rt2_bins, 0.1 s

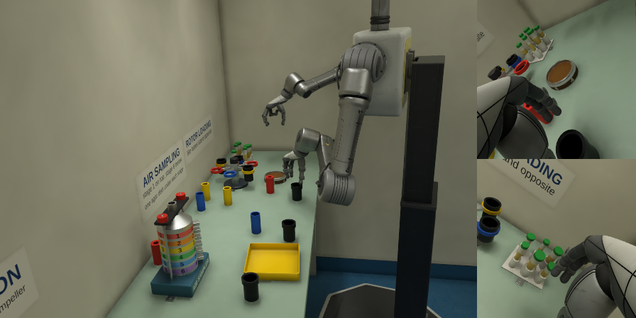R 598 -350 1053, -1 0 -100, 99 15 -1, 64, tips 12 11 134, 26 91 136, 7 91 136, -11 43 71. L 368 20 919, 1 0 -100, -81 59 0, 72, tips 11 -7 134, 26 -95 136, 7 -95 136, -11 -43 71. Base. Camera -153 1537 1589, 43 -84 -33, -90 -44 -8

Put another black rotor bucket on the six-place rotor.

0 128 128 128 128 128 128 99 128 128 128 128 128 128 128 128 128 128 128 128 128 128 128 128 128 128 75 128 128 128 128 128 128 128 128 128 128 128 128 128 128 128
